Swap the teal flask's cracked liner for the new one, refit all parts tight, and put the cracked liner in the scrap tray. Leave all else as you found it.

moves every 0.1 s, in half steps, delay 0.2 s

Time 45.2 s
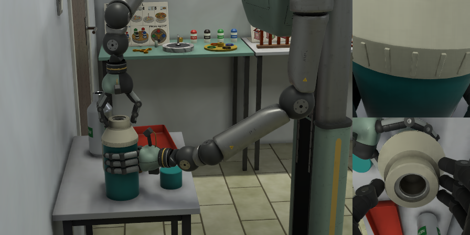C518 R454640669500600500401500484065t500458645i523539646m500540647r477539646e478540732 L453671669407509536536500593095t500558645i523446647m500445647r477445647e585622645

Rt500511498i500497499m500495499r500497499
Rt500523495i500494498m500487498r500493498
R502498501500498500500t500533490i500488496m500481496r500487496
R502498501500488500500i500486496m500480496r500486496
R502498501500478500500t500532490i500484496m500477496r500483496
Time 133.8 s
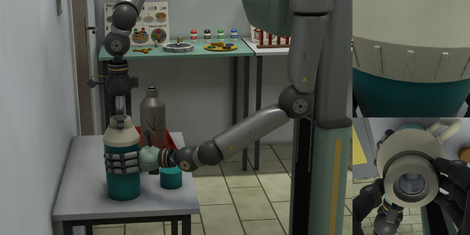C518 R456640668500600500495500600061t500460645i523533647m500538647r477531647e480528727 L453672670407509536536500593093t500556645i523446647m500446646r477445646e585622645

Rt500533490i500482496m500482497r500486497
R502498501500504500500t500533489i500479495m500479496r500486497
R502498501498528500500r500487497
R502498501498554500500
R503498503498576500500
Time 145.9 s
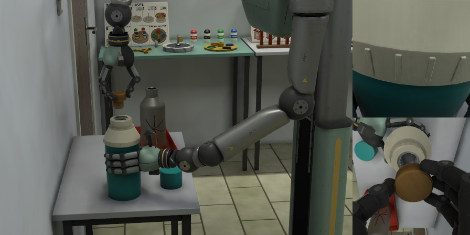C518 R455620668496600500402496478040t500473644i523519645m500531647r477521646e478524735 L453672670408509537537500593092t500556645i523446647m500446646r477445646e585623644

hold
hold
R504510501
R509524502
R511534502
R507534502
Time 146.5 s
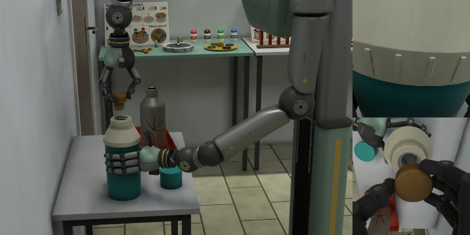C518 R456622668496600500402496478040t500473644i523519645m500531647r477521646e478525735 L453672670408509537537500593092t500556645i523446647m500446646r477445646e585623644

R504532501
R504526501
R504514501t500528489m500473491r500486496
hold
hold
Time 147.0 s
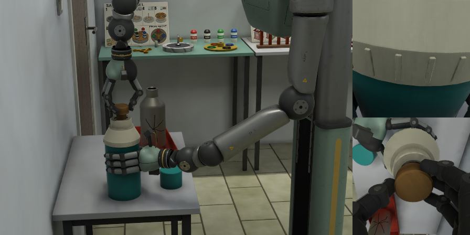C518 R457630668496600500403496478040t500473644i523519645m500531647r477521646e478531734 L453672670408509537537500593092t500556645i523446647m500446646r477445646e585623644

hold
R503506503
R503516503
R503520503
R503526505
R505532505
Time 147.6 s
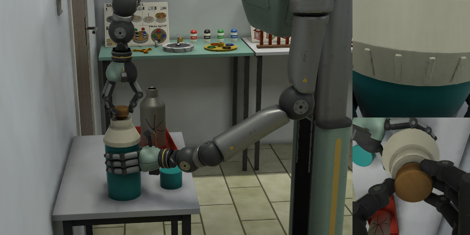C518 R457632668496600499403496478040t500473644i523519645m500531647r477521646e478532734 L454672670408509537537500593092t500556645i523446647m500446646r477445646e585623644

R506536507
R506536507
R506534507t500530488m500477495r500487496
R506534507501500498500
hold
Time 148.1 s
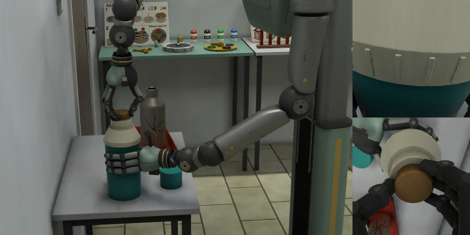C518 R457635669495600499403495478040t500474644i523519645m500531646r477521646e478534734 L454672670408509537537500593092t500556645i523446647m500446646r477445646e584623644

hold
R503524505e502508493
R503516503
R502508501
R502500501
hold
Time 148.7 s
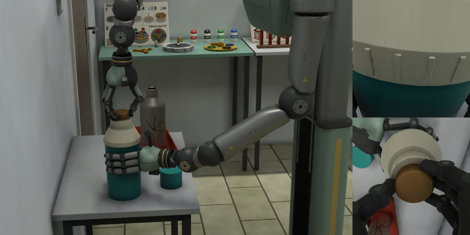C518 R457635669496600499403496478040t500474643i523519645m500532647r477522645e478534733 L454672670408508537538500593092t500556645i523446647m500446646r477445646e584622644

R504500501
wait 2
Rt500522492i500491497m500482496r500489497
R504500501t500508498i500497499m500494499r500496499
Rt500499500i500501500m500500501r500501500
R504498501m500501500
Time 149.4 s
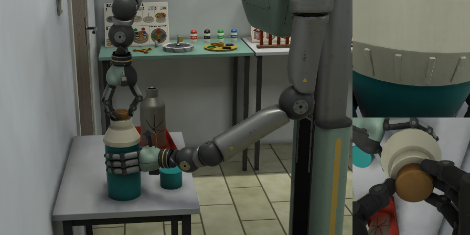C518 R457634668496600500402496478041t500474644i523520645m500532647r477522646e478533733 L454672670408509537537500593092t500556645i523446647m500446646r477445646e585623644

hold
Rt500499500i500501500m500500499r500501500
R502496501t500497500i500503500m500502500r500503500
R502492501t500492500i500510500m500506500r500510500
R502478501t500489501i500518501m500510500r500515500
R503464503t500487501i500519501m500510500r500517500
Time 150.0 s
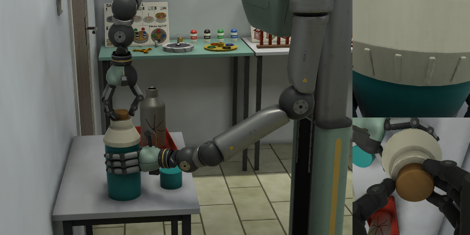C518 R457634668497600500402497478048t500471644i523523646m500536647r477526646e478533733 L453672670408509537537500593092t500556645i523446647m500446646r477445646e585623644

R502460516494504501500t500487500i500515500m500510499r500513500
R502466534486508503500t500487500i500511500m500510499r500510500
R513488561479512505500t500487500i500510500m500510499r500510500
R525512578472514505500t500488500i500510500m500511500r500510500e481544653
R538534579468516504500m500507500e499586665
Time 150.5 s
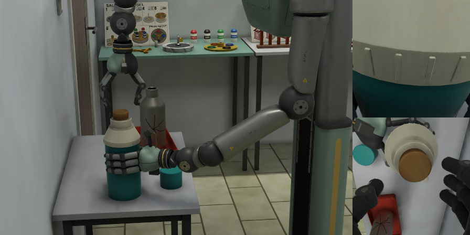C518 R457626673494600493402493482079t500454645i523546646m500550647r477546646e476529742 L453672670408508537538500593092t500556645i523446647m500446646r477445646e585623644

R542546572468518504500m500502500e518594658
R548556562467518502500i500502500m500499500
R553562551467516502500m500498500r500501500
R559564541467514502500m500498500
R562568534465514500500m500498500
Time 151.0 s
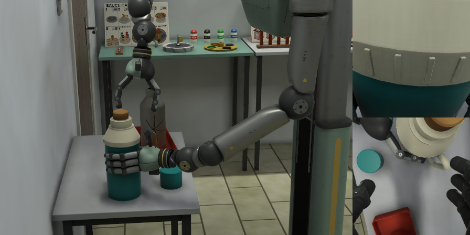C518 R468638692487593466401487501096t500444645i523554646m500557647r477554646e478548783 L453672670408509537537500593092t500556645i523446647m500446646r477445646e585623644

R562572526465516498500e568562586
R561574516465516498500
R563576503465514498500
R561578496465512498500
R552576485465510498500
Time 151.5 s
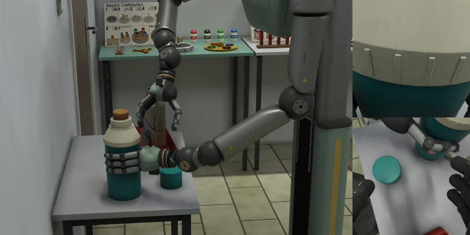C518 R484657698481578441402491519095t500444645i523555647m500555647r477555647e495565809 L453672670408509537537500593092t500556645i523446647m500446646r477445646e585623644

R548574476467510498500e536574479
R532556472475508498500
R519538475481504498500
R506518484
R504506493
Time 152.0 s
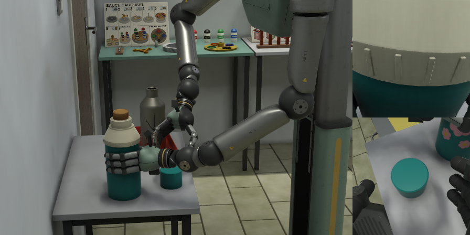C518 R495675693476560424404500529094t500444645i523555647m500555647r477555647e507584808 L453672670408509537537500593092t500556645i523446647m500446646r477445646e584623644

hold
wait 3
R501498498
R501498496
hold
hold
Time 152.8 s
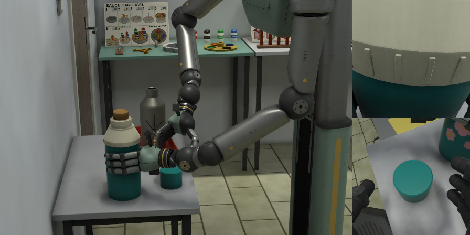C518 R495676692476558422404500529094t500444645i523555647m500555647r477555647e508587806 L453672670408509537537500593092t500556645i523446647m500446646r477445646e584623644

hold
R501510496
R500524490
R498538482
R497546478
R496548476e500530459
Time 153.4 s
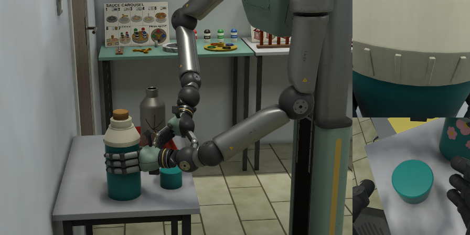C518 R495679691476558422404500529094t500444645i523555647m500555647r477555647e508589804 L453672670408509537537500593092t500556645i523446647m500446646r477445646e584623644

R494544477500502500500e500528457
R497536480
R501526485500500500500
R500512492
R501502498
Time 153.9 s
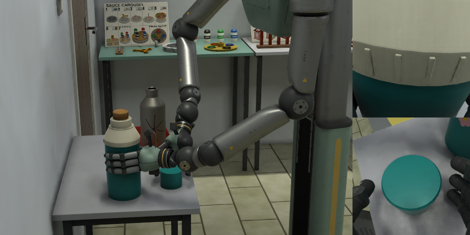C518 R493691685476558422405501530094t500444645i523555647m500555647r477555647e509597794 L453672670408509537537500593092t500556645i523446647m500446646r477445646e585623644

hold
hold
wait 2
R500502500t500503500i500496500m500496500r500496500
R498504500t500507500i500493500m500493500r500493500
Rt500510500i500490500m500490500r500490500
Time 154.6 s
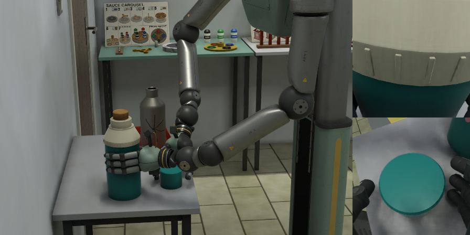C518 R493693684476558422405501530094t500444645i523555647m500555647r477555647e509598793 L453672670408509537537500593092t500556645i523446647m500446646r477445646e584623644

R502500500t500510500i500489500m500489500r500489500
Ri500489500m500489500r500489500
Rt500506500i500488500m500489500r500488500
Rt500506500i500488500m500489500r500488500
Rt500501500i500499500m500498500r500498500
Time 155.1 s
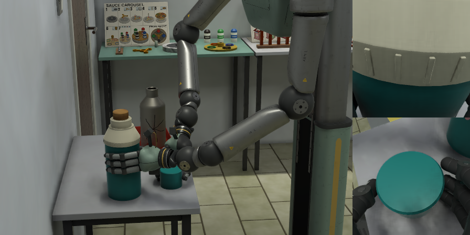C518 R492694684476558422405501530071t500454645i523542646m500542647r477542646e509598793 L453672670408509537537500593092t500556645i523446647m500446646r477445646e584623644

Rt500516499i500496499m500494499r500494499
Rt500529495i500491498m500489498r500489498
Rt500532493i500487497m500485497r500485497
Rt500534491i500482496m500479496r500479496
Rt500533492
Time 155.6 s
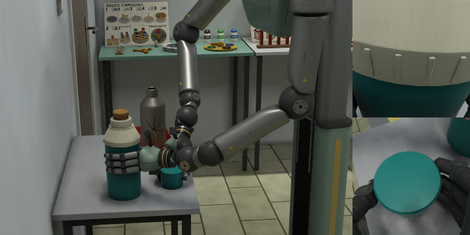C518 R493694684476558422405501530066t500455645i523535646m500539647r477538647e509598793 L453672670408509537537500593092t500556645i523446647m500446646r477445646e584623644

R502496500
R502480500
R502458500
R500432500e480466529
R498410499e475454535
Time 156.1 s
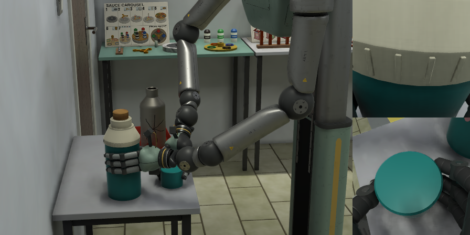C518 R493692684476558422405501530065t500457645i523535646m500539647r477538647e509597793 L453672670408509537537500593092t500556645i523446647m500446646r477445646e584623644

R495398497e478450538
R493392498e480448538
R491394496e479448534
R488394493e480450528
R484392492e479448524
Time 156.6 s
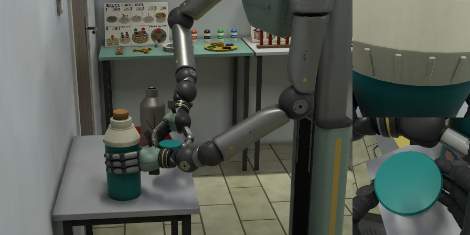C518 R491669684476558422405500530065t500457645i523535646m500539647r477538647e504586803 L453672670408509537537500593092t500556645i523446647m500446646r477445646e584623644

R479394489e478446518
R472396486e476446510
R465398484e472446505
R456404480500498500500
R445412476
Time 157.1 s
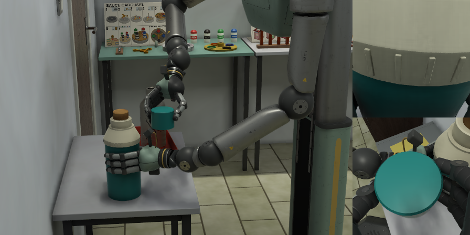C518 R486640681476558422405501530065t500457645i523535646m500539647r477538647e498571809 L453672670408509537537500593092t500556645i523446647m500446646r477445646e584623644

R433426471
R422442465e463460466
R417468463
R419494464
R444516474
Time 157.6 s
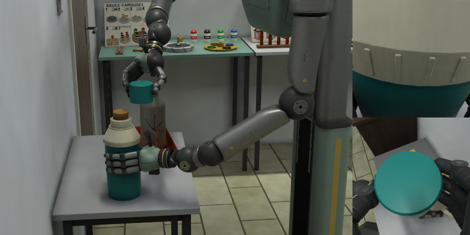C518 R469618675476558422404501529065t500457645i523535646m500539647r477538647e490559805 L453672670408509537537500593092t500556645i523446647m500446646r477445646e585623644

R472522488
R493516496
hold
hold
hold
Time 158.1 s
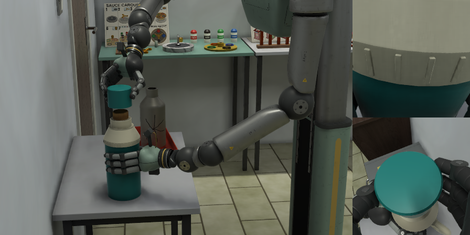C518 R455621669477558422404501529065t500457645i523535646m500539647r477538647e486560797 L453672670408509537537500593092t500556645i523446647m500446646r477445646e585623644

hold
hold
R504498501
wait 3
R504510499
R504522501
R504530501
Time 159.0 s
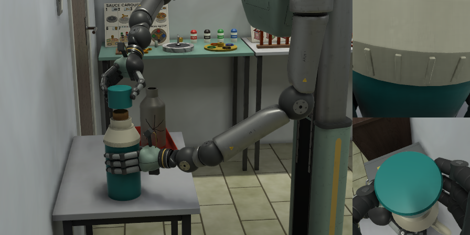C518 R455621669476558422404501529065t500457645i523535646m500539647r477538647e486560798 L453672670408509537537500593092t500556645i523446647m500446646r477445646e585623644

R504530501e500512492
R504532499e500512492
R504530499e502514491
R504528501
R502520500
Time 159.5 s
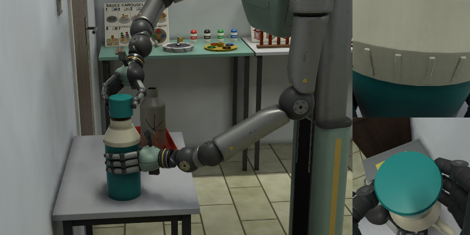C518 R456629669476558422404501529065t500457645i523535646m500539647r477538647e487564796 L453672670408509537537500593092t500556645i523446647m500446646r477445646e585623644

R504512499
hold
hold
R504504499
R504514499
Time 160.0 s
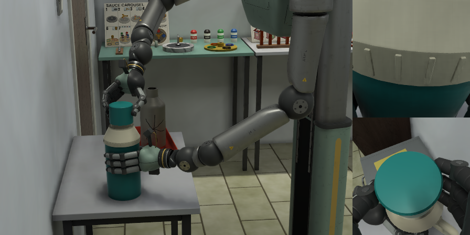C518 R456634670476558422404501529065t500457645i523535646m500539647r477538647e487566796 L453672670408509537538500593092t500556645i523446647m500446646r477445646e585623644

R504518499
R504520499
R504520499
R506524501
R506526501
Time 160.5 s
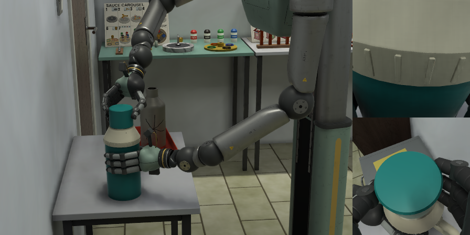C518 R456637669476557421404500529065t500457645i523535646m500539646r477538646e488568795 L453672670408509537537500593092t500556645i523446647m500446646r477445646e585622644

hold
hold
R506518501
R506512501
R506506501
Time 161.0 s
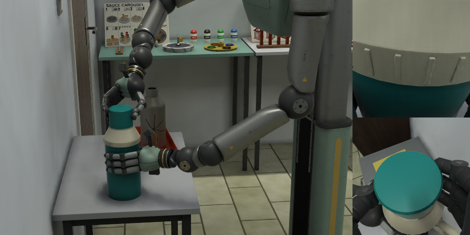C518 R455637669476557421404500529065t500456644i523535646m500539646r477538646e488569795 L453672670408509537538500593092t500556645i523446647m500446646r477445646e584622644

R506502501
hold
hold
R506502501t500517498i500491499m500489499r500489499 Lt500483501i500507500m500510501r500509500
R506500501t500501500i500499500m500500501r500499500 Lt500501500i500500501m500500501r500500501
Rt500499500i500501500m500501500r500501500 Li500499500m500499500r500499500
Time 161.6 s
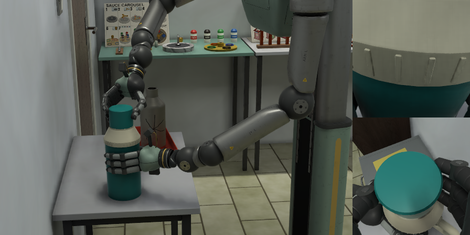C518 R456637669476558422404500529065t500456644i523535646m500539646r477538647e488568795 L454672670408509537537500593093t500556645i523446647m500446646r477445646e585623644

R504500499
Rt500499500i500500499m500500499 Lt500499500m500499500
Ri500501500r500501500 Lt500500501i500499500r500499500
R504498501t500495500i500504500m500504500r500504500 Lt500504500i500495500m500495500r500495500
R504494501t500492500i500513500m500509500r500510500 Lt500508500i500490500m500493500r500491500
R503484505t500490500i500518500m500514500r500513500e495486505 Lt500511500i500489500m500490500r500490500
R503470514t500489500i500516500m500512500r500512500 L506500499t500511500i500489500m500490500r500491500
R508450523t500488500i500511500m500510500r500510500 L517498494t500507501i500492500m500492500r500494501
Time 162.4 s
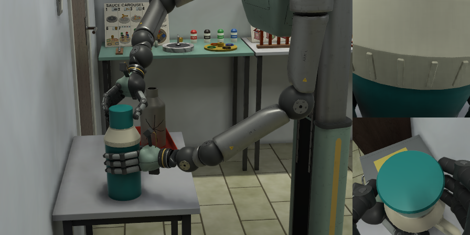C518 R456637670477558422404501529077t500451645i523542647m500545646r477545647e488568795 L453671670408509537537500593105t500562645i523439647m500439647r477438646e585623644

R510434533t500488500i500509500m500509500r500510500 L534496488t500504501i500495500m500494500r500494501
R517428545 L559494480t500504500r500497500
R519430555t500497500e522454556 L580490472i500499500
R520438559e527454559 L592484465
R520450557 L594478465
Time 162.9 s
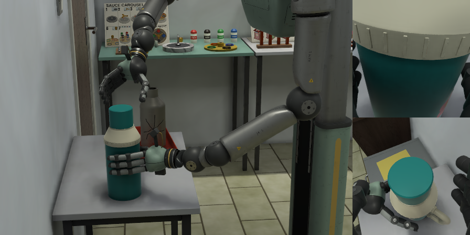C518 R458623677476558422404501530109t500435645i523562647m500562647r477562647e490560805 L460671667408509537537500593126t500574645i523426647m500426646r477426647e592623643

R515468544 L587470467
R507478529 L575464471
R505490513 L554472479
L537482485
L518492491
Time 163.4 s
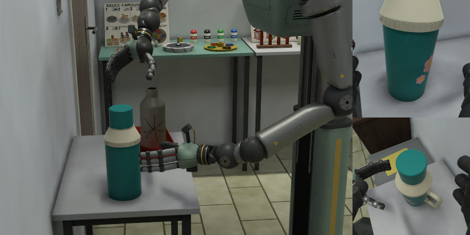C518 R462611691476558422404501530110t500435645i523563647m500563647r477563647e498551818 L484664659408509537537500593126t500576645i523426647m500426647r477426646e616619640

hold
hold
hold
hold
L502498500
